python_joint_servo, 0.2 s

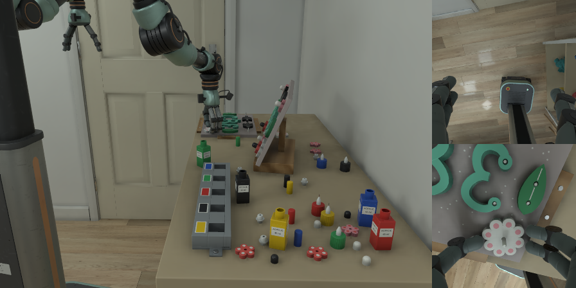R joints 11 17 62 15 -76 139, 451 -387 19, -2 -3 -100, -83 -55 4, 53, tips 0 -35 133, 12 35 134, -12 35 134. L joints 35 -7 80 -6 -115 91, 579 187 286, 0 0 -100, 0 -100 0, 126, tips 0 75 145, 12 -74 147, -12 -74 147. Torso joints 930. Base. Camera -804 -723 420, 91 23 -33, 25 -97 0
right.servo_j([0.200, 0.291, 1.086, 0.261, -1.323, 2.423])
right.gripper.move(0.053)
right.move_thumb(0.000, -0.035, 0.133)
right.move_index(0.012, 0.035, 0.134)
right.move_middle(-0.012, 0.035, 0.134)
left.servo_j([0.612, -0.123, 1.393, -0.112, -2.006, 1.595])
left.gripper.move(0.126)
left.move_thumb(0.000, 0.075, 0.145)
left.move_index(0.012, -0.074, 0.147)
left.move_middle(-0.012, -0.074, 0.147)
torso.move(0.930)
base.move(0.000, 0.000, 0.000)

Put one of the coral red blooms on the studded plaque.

right.servo_j([0.183, 0.300, 1.139, 0.269, -1.358, 2.433])
right.move_index(0.012, 0.035, 0.135)
left.servo_j([0.611, -0.123, 1.394, -0.112, -2.006, 1.595])
